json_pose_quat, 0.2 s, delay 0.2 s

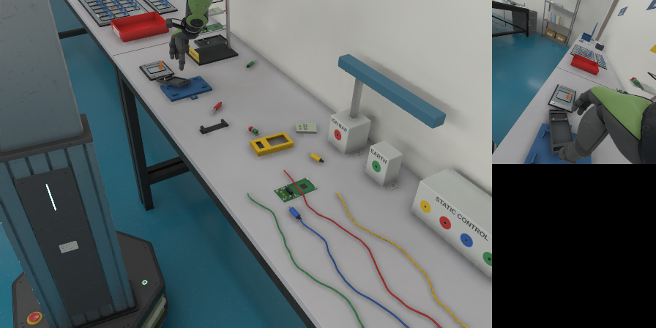R 244 -459 900, -4 19 -98, 100 -3 -4, 71, tips 15 4 124, 24 90 125, 7 90 125, -10 40 66. Base. Camera -1160 -117 1635, 71 -30 -64, -38 -92 0
{"arm": {"position": [0.244, -0.459, 0.900], "rotation": [0.080, -0.717, -0.690, -0.052], "gripper": 0.071, "thumb": [0.015, 0.004, 0.124], "index": [0.024, 0.090, 0.125], "middle": [0.007, 0.090, 0.125], "ring": [-0.010, 0.040, 0.066]}, "base": [0.000, 0.000, 0.000]}

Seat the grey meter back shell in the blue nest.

{"arm": {"position": [0.255, -0.450, 0.889], "rotation": [0.041, -0.808, -0.587, -0.022], "thumb": [0.015, 0.003, 0.124]}}
